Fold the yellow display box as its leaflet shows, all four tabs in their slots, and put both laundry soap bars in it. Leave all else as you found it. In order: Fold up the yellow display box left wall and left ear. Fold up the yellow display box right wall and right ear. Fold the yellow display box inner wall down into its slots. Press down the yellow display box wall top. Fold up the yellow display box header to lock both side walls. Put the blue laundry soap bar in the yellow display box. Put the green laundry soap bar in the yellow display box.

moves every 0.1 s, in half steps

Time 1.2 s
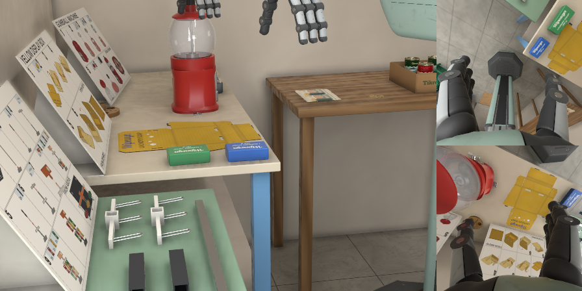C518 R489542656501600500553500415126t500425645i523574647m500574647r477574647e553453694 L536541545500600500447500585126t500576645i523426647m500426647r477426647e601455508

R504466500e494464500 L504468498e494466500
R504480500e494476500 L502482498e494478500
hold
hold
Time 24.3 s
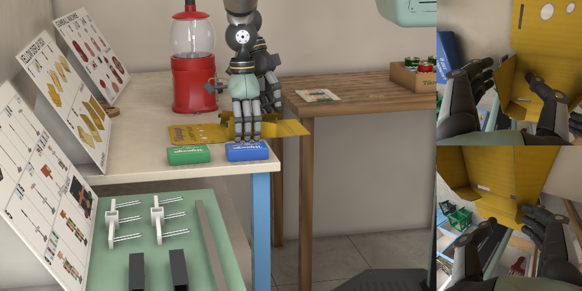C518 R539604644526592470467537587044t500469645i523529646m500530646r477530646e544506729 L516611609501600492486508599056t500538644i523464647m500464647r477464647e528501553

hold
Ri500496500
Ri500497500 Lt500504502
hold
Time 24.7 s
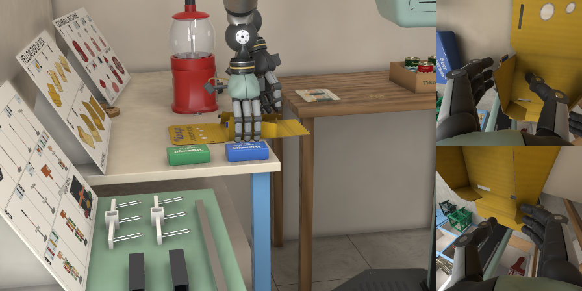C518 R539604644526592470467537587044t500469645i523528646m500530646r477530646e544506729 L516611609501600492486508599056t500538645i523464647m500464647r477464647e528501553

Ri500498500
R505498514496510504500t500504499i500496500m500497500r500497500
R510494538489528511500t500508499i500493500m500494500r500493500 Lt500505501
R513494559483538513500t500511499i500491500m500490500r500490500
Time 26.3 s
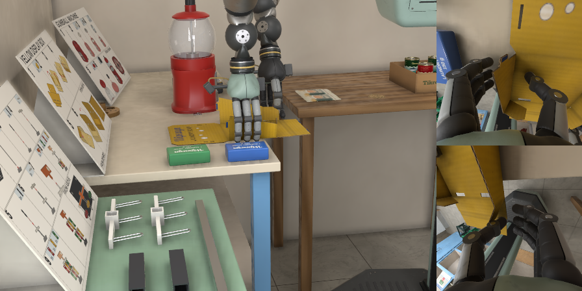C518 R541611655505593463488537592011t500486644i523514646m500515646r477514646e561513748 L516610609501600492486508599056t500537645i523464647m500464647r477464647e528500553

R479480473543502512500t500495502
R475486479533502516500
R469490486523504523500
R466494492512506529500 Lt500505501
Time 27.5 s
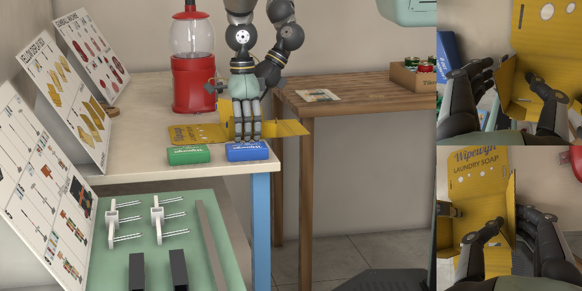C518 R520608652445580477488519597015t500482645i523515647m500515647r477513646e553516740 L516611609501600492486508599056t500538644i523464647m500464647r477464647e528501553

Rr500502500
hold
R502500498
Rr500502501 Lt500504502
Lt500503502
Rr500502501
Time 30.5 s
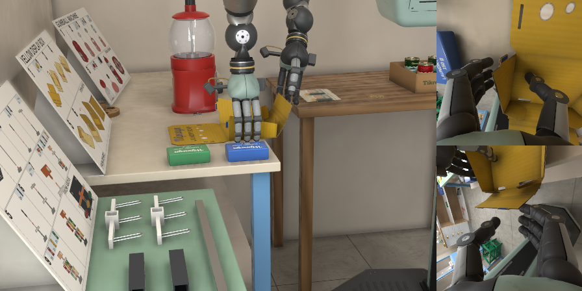C518 R550596647482574435490564576032t500475645i523525647m500524647r477524647e579512761 L516611609501600492486508599056t500537644i523464647m500464647r477464647e528500554

R452482494 Lt500503502
R454490498
R465494514
R480498533
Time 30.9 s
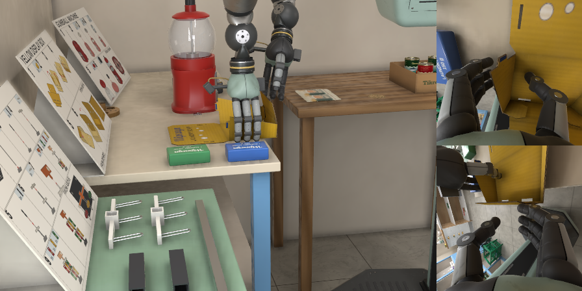C518 R540593648482574435490564576032t500475645i523522646m500524647r477524647e576510760 L516610609501600492486508599055t500537645i523464647m500464647r477464647e528500553

R484502539510504509500
R477508527527510523500i500501501
R469512514538514532500i500502501e455496472
R464514508542516536500e432498461
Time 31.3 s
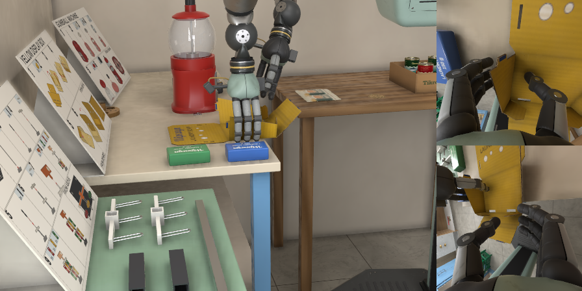C518 R534595655467580450487549586032t500475645i523523647m500524647r477524647e575509759 L516610609501600492485508599055t500537645i523464647m500464647r477464647e528500553

R464516504538514534500
R464524500534512530500
R466534494523510521500
R467540488510504509500
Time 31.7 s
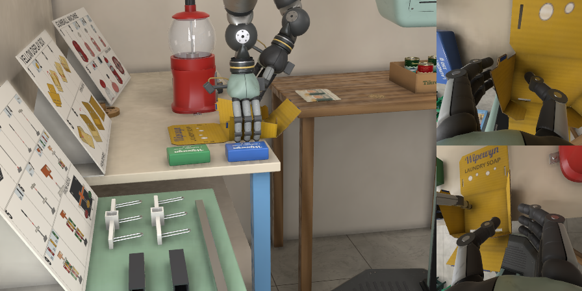C518 R525601655446580473487524596032t500475645i523524647m500524647r477524647e561512748 L516610609501600492486508599055t500537645i523464647m500464647r477464647e528500553

R477532489 Lt500504501
R490516495 Lt500504500
hold
hold
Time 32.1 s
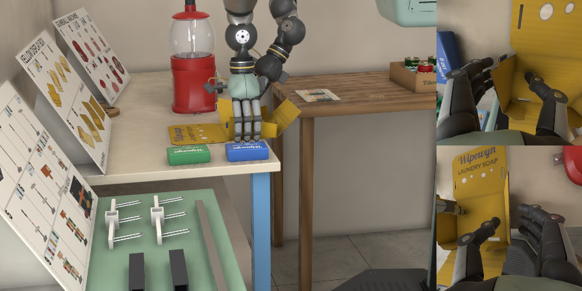C518 R522605654446580474487523597032t500475645i523524647m500524647r477524647e559515746 L516611609501600492486508599056t500537645i523464647m500464647r477464647e528500553

hold
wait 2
R500500496
R498500496
hold
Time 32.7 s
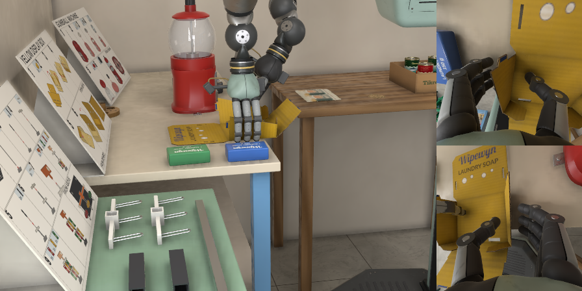C518 R522605654446580474487523596032t500475645i523524647m500524647r477524647e558515746 L516611609501600492486508599056t500538644i523464647m500464647r477464647e528501553

R500498498
hold
R502500498t500501500i500498500m500498500r500499500
R498506496t500505500i500495500m500495500r500495500
R494510494m500495500
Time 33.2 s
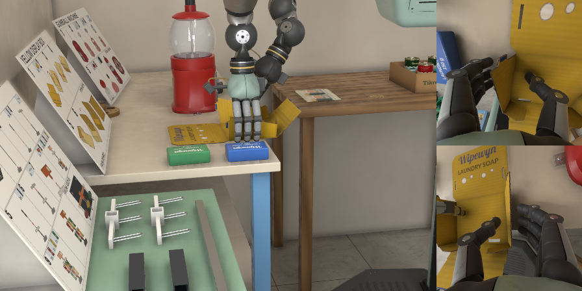C518 R521606653446580474487523597027t500477645i523521647m500522647r477522647e558515745 L516611609501600492486508599056t500538644i523464647m500464647r477464647e528501553

R492512494i500495500m500495500r500495500
R494510496t500505500i500495500m500495500r500495500 Lt500503502
R496506498t500505500i500495500m500495500r500495500
Ri500495500m500495500r500495500
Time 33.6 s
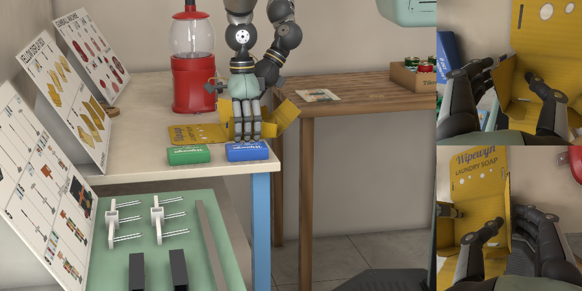C518 R520608653446580474487523597016t500482645i523516647m500516647r477516647e557517744 L516610609501600492486508599055t500537645i523464647m500464647r477464647e528500553

Rt500505500i500494500m500495500r500495500 Lt500503501
Rt500504500i500495500m500495500r500495500
Rt500504500i500494500m500495500r500495500
Rt500505500i500494500m500494500r500495500
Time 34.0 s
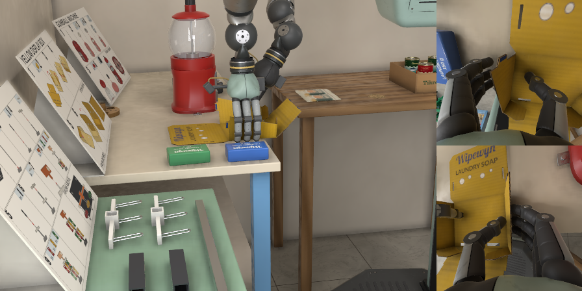C518 R520608653446580474487523596007t500486645i523510647m500510647r477511647e557517744 L516610609501600492486508599055t500537645i523464647m500464647r477464647e528500553

Ri500494500m500494500r500495500
Rt500505500m500494500r500495500 L502508496
Rt500501499i500498499m500499499r500499499 L502488496
Rt500503498i500497498m500499499r500499499 L504462498
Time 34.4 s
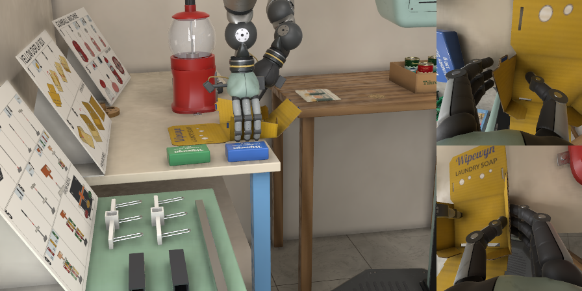C518 R520608653446580474487523596000t500488645i523507647m500506647r477507646e557517744 L516608608501600491485509599057t500539646i523464647m500464647r477464647e528500553

Rt500506497i500496498m500498498r500498499 L502432502t500501500
Rt500508497i500495498r500498499 L502414504502498500500t500499500e508436494
Rm500496498 L495424524512498501500t500498499e510436492
Rr500497498 L486450547524498505500e509464480
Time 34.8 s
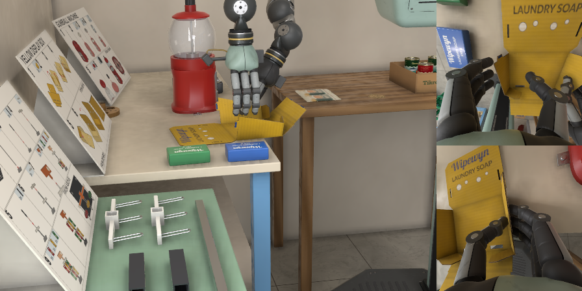C518 R520608653446580474487523596000t500490644i523506647m500506646r477507646e557517744 L515593613500600497484503599057t500539645i523464647m500464647r477464647e529488551

L481472561532500504500
L479480563534500504500
Rr500497499 L486488541524500503500
hold
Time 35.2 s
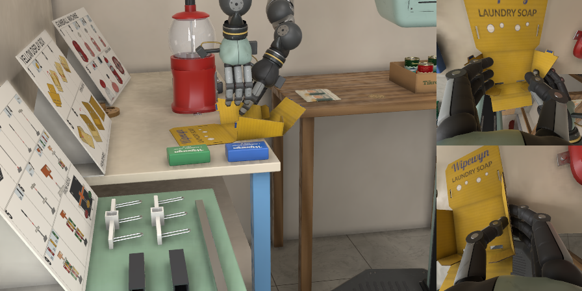C518 R520608653446580474487523596000t500490644i523506647m500506646r477507646e557517744 L512589624498599517485483597056t500538645i523464647m500464647r477464647e530489546

L502498500
hold
L502500500
hold
L502500498
hold
L504500498
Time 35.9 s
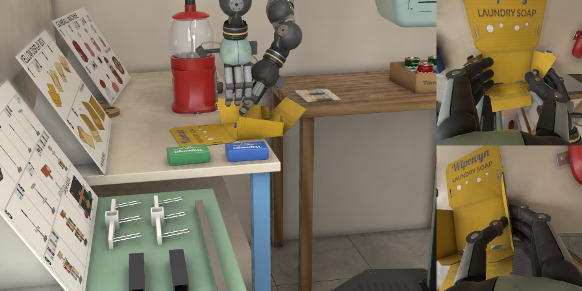C518 R520608653446580474487523596000t500490644i523506647m500506646r477507646e557517744 L512589624497599517485483597056t500538645i523464647m500464647r477464647e530489546

hold
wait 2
Lt500503500i500497500m500497500r500497500
Lt500518501i500482501m500482501r500482501
Lt500542496i500461497m500458496r500461497
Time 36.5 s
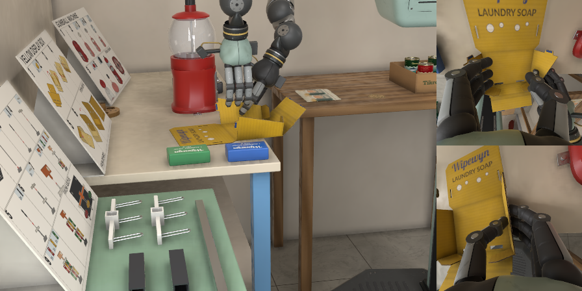C518 R520608653446580474487523596000t500490644i523506647m500506646r477507646e557517744 L512589624497599517485483597063t500541645i523460648m500460647r477460647e530489546

Lt500556485i500449489m500448489r500449489
Lt500550479i500451481m500453482r500453483
Lt500533481m500469483r500470484
Li500483488r500483488
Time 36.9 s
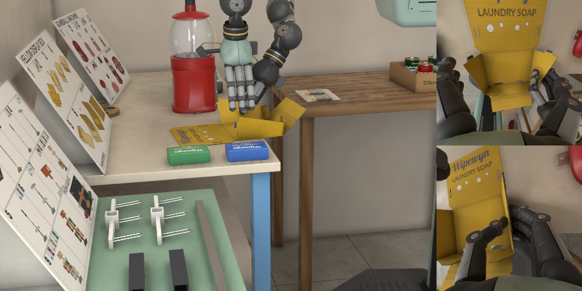C518 R520608653446580474487523596000t500490644i523506647m500506646r477507646e557517744 L512589624497599517485483597126t500594632i523405634m500405634r477406635e530489546

hold
Lt500506495
Lt500504496i500497498
L504510502500496500500r500497498
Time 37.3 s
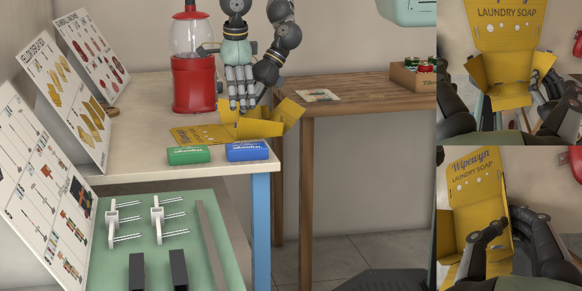C518 R520608653446580474487523596000t500490644i523506647m500506646r477507646e557517744 L512589624497599517485483597126t500601626i523400630m500398629r477401631e530489546

L510534505500490500500
L513548511500488500500
L507540520498490502500
L501524524496492500500
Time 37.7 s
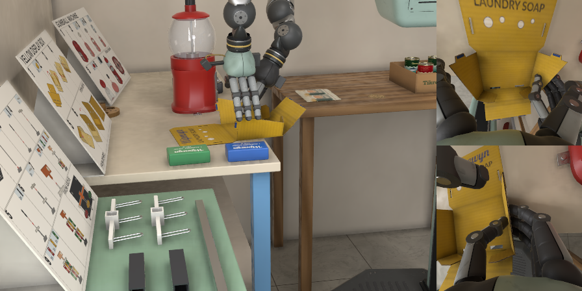C518 R520608653446580474487523596000t500490644i523506647m500506646r477507646e557517744 L513598627496599516477483596126t500602625i523398628m500398629r477398629e529495550

L499510526
L497506524494500498500
L497508516488500499500
L498512508484500497500
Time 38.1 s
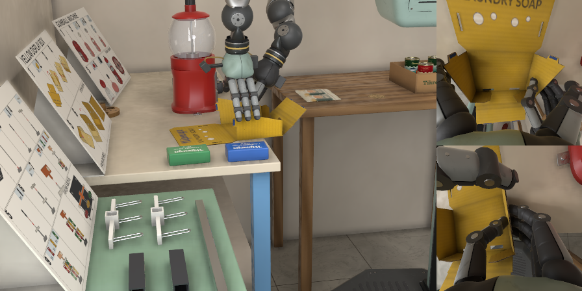C518 R520608653446580474487523596000t500490644i523506647m500506646r477507646e557517744 L512600631497599510475490596126t500602625i523397628m500398629r477398629e527496559

Rr500496499 L502514504482500495500
L502512500486500497500
L502506498492500498500
hold
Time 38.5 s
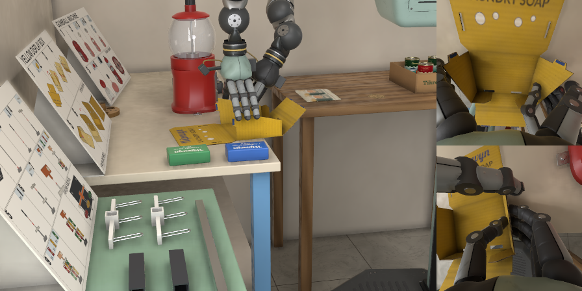C518 R520608653446580474487523596000t500490644i523506647m500506646r477506646e557517744 L512603632500600499475501597126t500602625i523397628m500398629r477398629e527497569

hold
hold
hold
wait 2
L502498498
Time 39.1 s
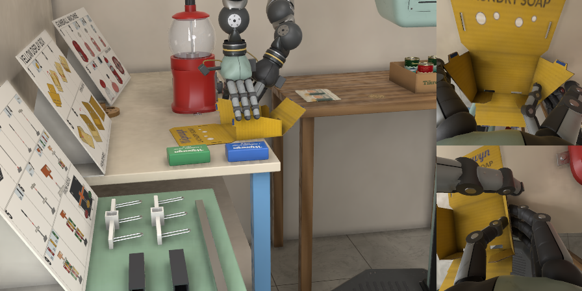C518 R520608653446580474487523596000t500490644i523506647m500506646r477506646e557517744 L512603632500600499475501597126t500602625i523397628m500398629r477398629e527497569

L502496496
hold
L502498498
hold
Rr500496498
Rt500503499i500498499m500497499r500498499 L502498496t500497503i500504503m500503502r500504503
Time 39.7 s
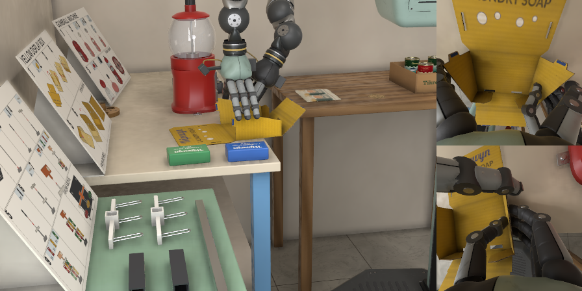C518 R520608653446580474487523596000t500490644i523506647m500506646r477506646e557517744 L512603632500600499475501597126t500602625i523397628m500398629r477398629e527496568

R504498498t500501500i500499500m500499500r500499500 L504500492t500494506i500508505m500507504r500508505
R504496498t500499500i500501500m500501500r500501500 L505500488t500491509i500511507m500511507r500511507
R504496500r500501500 L505500486t500495505i500499499m500512507r500512507
R510486503t500499500i500502500m500502500r500501500 L505502486t500501499m500512508r500512508
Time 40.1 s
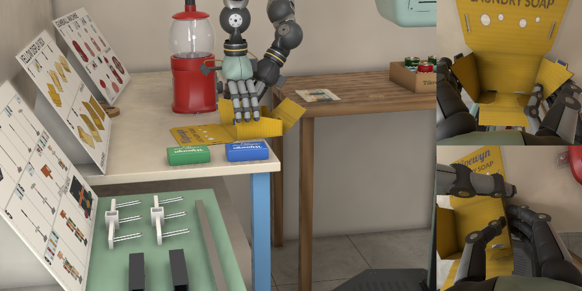C518 R520607653446580474487523596002t500487645i523506647m500507646r477508646e557516744 L513603630500600500475500597126t500598630i523403632m500410636r477410636e527496566

R523468513t500500499i500502500r500501500 L503502490m500510507r500510507
R533458520496506494500t500497499i500505500m500505500r500504500 Lm500511507r500511507
R537464526485516481500t500492499i500510500m500509500r500510499e526464531 Lt500492506i500502502m500498498r500499499
R539478528474522469500t500487499i500513500m500512500r500515499 Lt500488508i500503502m500495496r500497497
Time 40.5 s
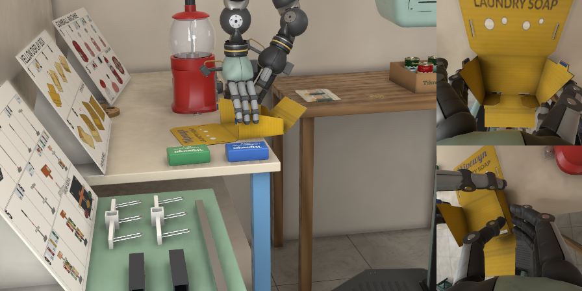C518 R527600658451583471497531595012t500483644i523513647m500513646r477514646e562511750 L513603629500600500475500597126t500598629i523401631m500416640r477418641e527496566

R538490530470528463500t500490500m500510500r500511500 L502500498t500491507m500497498
R535498528468530460500t500495501r500506501 Lt500494504i500503502r500498499
R535504524466530458500t500500501i500503500r500501501 L502500498
R535510518466530458500m500502500 Lt500497502i500502501m500503501r500501501
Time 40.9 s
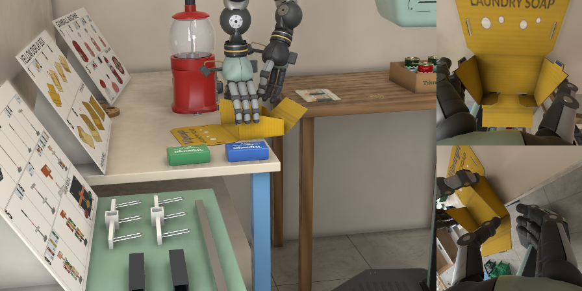C518 R536600664470586459531550581027t500476645i523521647m500521646r477522647e576509760 L513603629500600499475501597126t500591634i523404633m500413639r477414639e527496566

R537518510466530460500t500501500
R536522506466530460500 Lm500502501
R538524506466530458500 Lt500498502r500501501
R538524506466530458500 Li500501501
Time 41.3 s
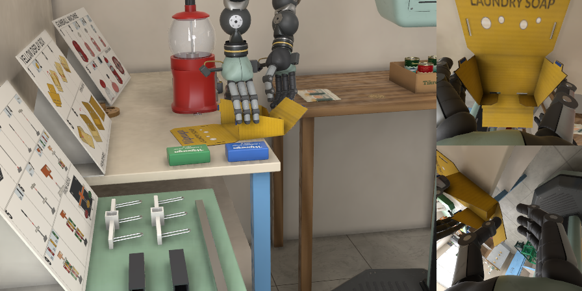C518 R543604665484582445560553560027t500477645i523521647m500522646r477522647e587512765 L513603629500600499475501597126t500590635i523406634m500415639r477415640e527496566

R538526506466530460500 L502500498t500498502m500502502r500502501
R540526506466530460500 Lt500497502i500502501m500504502r500503501
R540526504466530460500e524512507 Lt500499501r500502501
R536522494472526467500 Lt500499501i500502501
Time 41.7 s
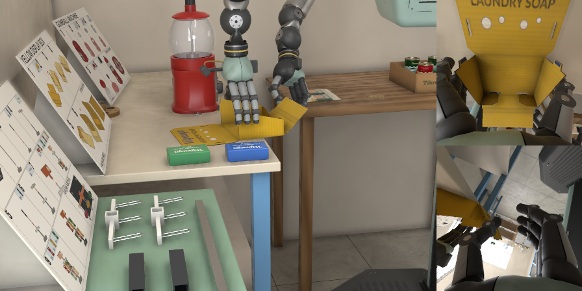C518 R552611666493567426588539527027t500477645i523521647m500522646r477522647e594515767 L513603629500600499475501597126t500589636i523408635m500416640r477417641e527496566

R527514475483516479500 Lr500501501
R520504459493506490500 Lt500498501m500503502
R512496453500502498500 Lt500497502i500502501r500502502
R506488460506504502500
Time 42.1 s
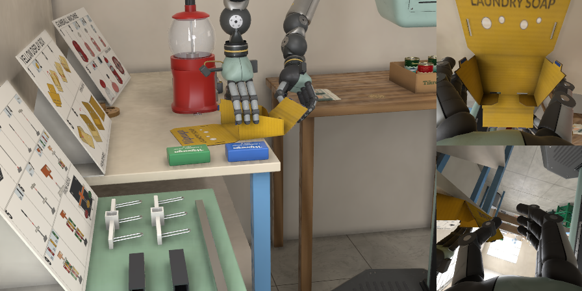C518 R556611657493564423592534520027t500477645i523521647m500522646r477522647e592518766 L513603629500600499475501597126t500589636i523409636m500416640r477417642e527497565

R499478474516506503500 Lm500504502r500503501
R495476486518506505500 Li500501501m500505503
R498484492 Lr500504501
hold
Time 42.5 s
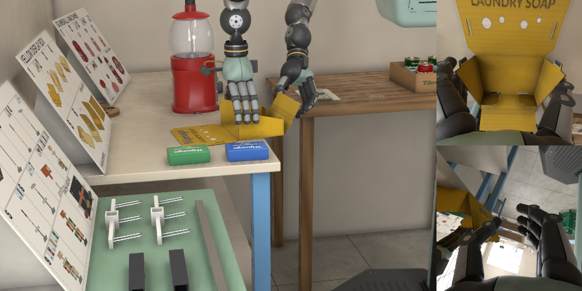C518 R555608655489570430592535520027t500477645i523521647m500522646r477522647e590517765 L513603629500600499475501597126t500589636i523410637m500416640r477419642e527496566

Li500501500
hold
hold
R494486500512500501500
R486474501524500505500
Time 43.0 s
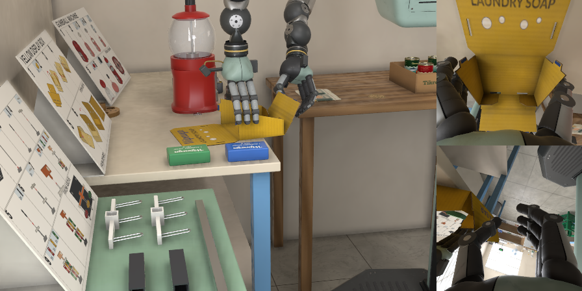C518 R554606656488574434591534522027t500477645i523521647m500522646r477522647e589517765 L513603629500600499475501597126t500589636i523411637m500416640r477419642e527496566

R482470491530504506500
R481472483530508506500
R479474479528510509500e418480460
R477478479528510509500
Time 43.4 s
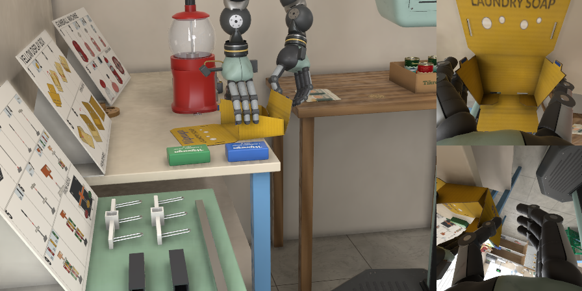C518 R549601653480586453591534524027t500477645i523521647m500522646r477522647e576513759 L513603629500600499475501597126t500589636i523411637m500416641r477419642e527496566

R475482477528512507500
R475486477528512507500 Lm500504502r500503502
R473488477528510509500
R475492479524510507500
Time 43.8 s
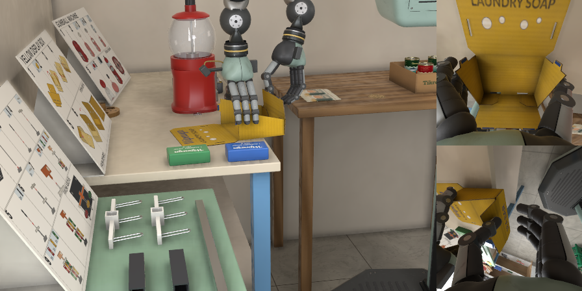C518 R543598650472592473591535524027t500477645i523521647m500522646r477522647e553507741 L513603629500600499475501597126t500589636i523411637m500416641r477419642e527496566

R485496487514506503500
R496498494506502502500
hold
hold
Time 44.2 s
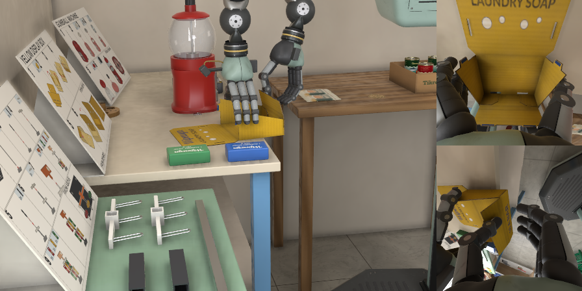C518 R541598649470593478591535524026t500478645i523521647m500522646r477522647e546504732 L513603629500600499475501597126t500589636i523411637m500416641r477419642e527496566

L502502500
hold
Rt500498500
hold
R500500498
R492504498500496500500t500498501
R484510499500494500500
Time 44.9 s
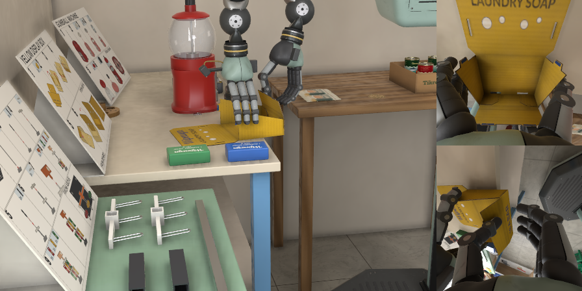C518 R541599649471593477590535525026t500478644i523521647m500522646r477522647e547505733 L513603629500600499475501597126t500589636i523411637m500416641r477419642e527496566

R482516499
R482518495502498498500t500497501
R482520495502500496500t500497501
R484520495502500494500t500497501
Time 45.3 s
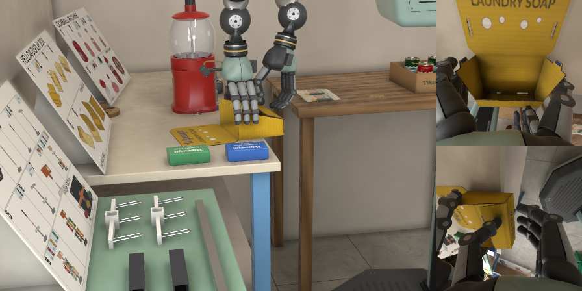C518 R537602648472593477590533527026t500478645i523521647m500522646r477522647e547507733 L513603629500600499475501597126t500589636i523411637m500416641r477419642e527496566

R490522495503500490500e489502485
R494524494503500486500t500497501
R498524496505500482500
R502524500507500480500
